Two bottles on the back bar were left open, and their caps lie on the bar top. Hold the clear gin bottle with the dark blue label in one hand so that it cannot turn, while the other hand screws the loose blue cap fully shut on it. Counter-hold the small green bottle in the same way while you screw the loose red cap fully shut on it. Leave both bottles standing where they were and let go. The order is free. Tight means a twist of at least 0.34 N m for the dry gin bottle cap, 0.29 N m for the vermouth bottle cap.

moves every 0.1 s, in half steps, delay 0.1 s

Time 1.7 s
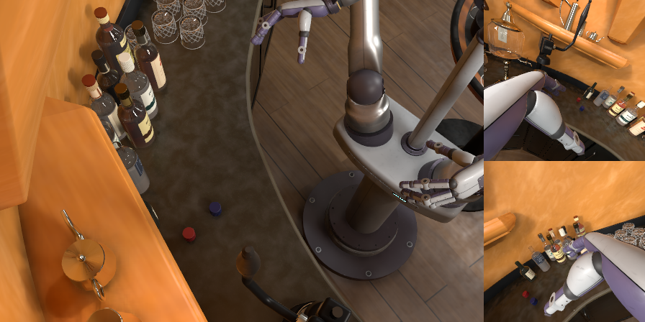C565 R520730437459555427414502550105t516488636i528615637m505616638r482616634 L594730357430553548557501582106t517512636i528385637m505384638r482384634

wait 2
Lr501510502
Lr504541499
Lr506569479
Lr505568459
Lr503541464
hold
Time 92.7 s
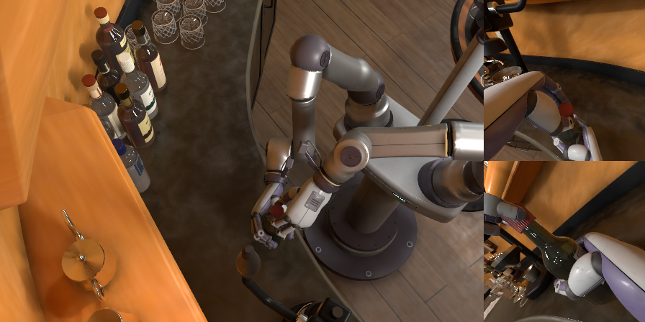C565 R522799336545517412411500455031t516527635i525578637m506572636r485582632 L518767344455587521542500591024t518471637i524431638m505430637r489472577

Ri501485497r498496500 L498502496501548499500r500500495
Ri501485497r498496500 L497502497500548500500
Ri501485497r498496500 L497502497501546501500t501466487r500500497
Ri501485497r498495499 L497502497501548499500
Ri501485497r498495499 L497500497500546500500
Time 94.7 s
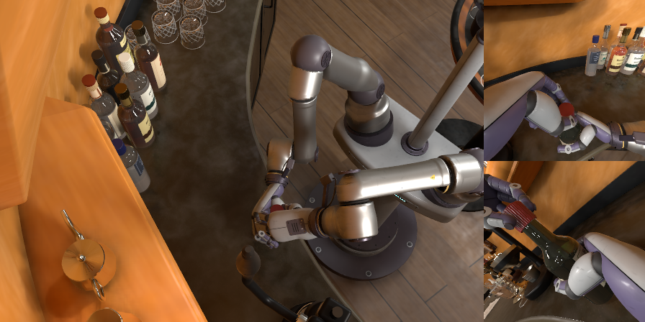C565 R522799336544517412410500455026t517529635i525574636m505570635r486579632 L517767344488587548597500524023t522471637i524432637m505432636r489472571

Ri501490499r498497499 L500500500501530501500
Ri501490498r498497500 L500500500501524501500
Ri501490498r498498500 L500500500501514499500
Ri501490498r498498500 Lt489465485m500511496
Ri501491498r498497500
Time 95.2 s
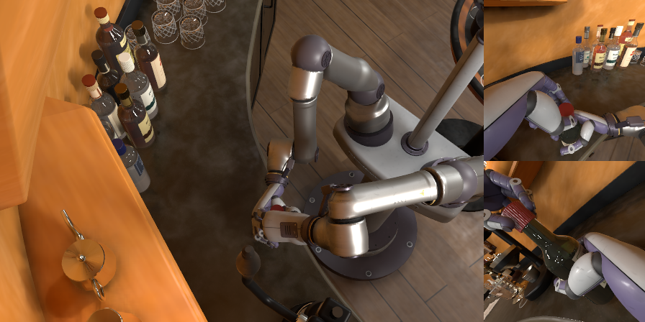C565 R522799336544517412410501456026t517529635i524573636m505570635r486578632 L517767344495587549600500509023t522471637i524432637m506432636r489472571

Rt499524493i501491498r498497500
Ri501491498r498497500 L501500501500502500500t493478493i500509497m500507498
Ri501491498r498497499 L503500500500498500500t498496499i500502499m500501499
Ri501491498r498497499 L503500500501496499500t500501500i500499500m500499500
Ri501491498r498497499 L500500500501494499500t499501500i500499500m500498500
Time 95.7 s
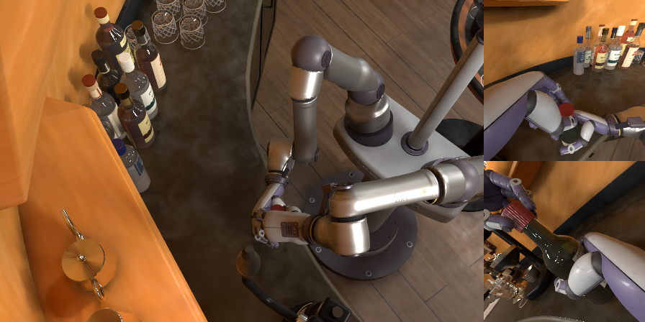C565 R522799336544518412411500455025t516529635i524573636m505570635r486577632 L517767344494587549599500512026t523473637i524431637m506431636r489472571

Ri501491498r498497499 L500500500500494500500t499501500i500498500m500498500
Ri501491498r498497500 L503500500500494500500t499501500i500497500m500497500
Ri501492498r498497500 L500496500t497506499i501491500m500492500r500500505
Ri501492499r498497499 L499484501t495511499i501484500m500486501r500499510
Ri501492499r498497499 L501468501500498500500t496513499i502482500m500483501r500499512
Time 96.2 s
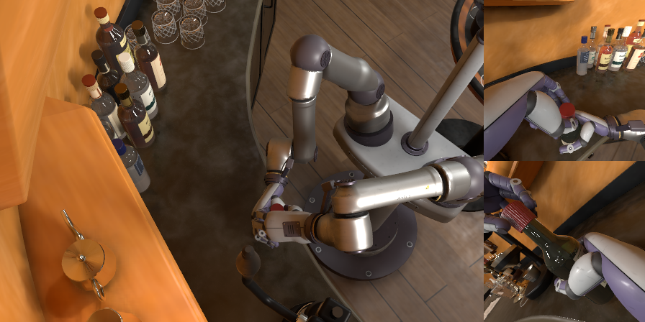C565 R522799336545517412411501455025t516529635i524573636m505570635r486577632 L517765344492587549599500516048t519482637i525417638m505418637r489472578

Ri501492499r498497499 L507452501500496500500t497513500i501485500m500484501r500498510
Ri501491498m500496498r498497499 L517446505500488500500r500498507
Ri501490498r498497499 L535458509500476500500t499504500r500498505
R496496502i501491498r498497499 L550474513500470500500
R489486501i501491499r498497500 L555484514500466500500
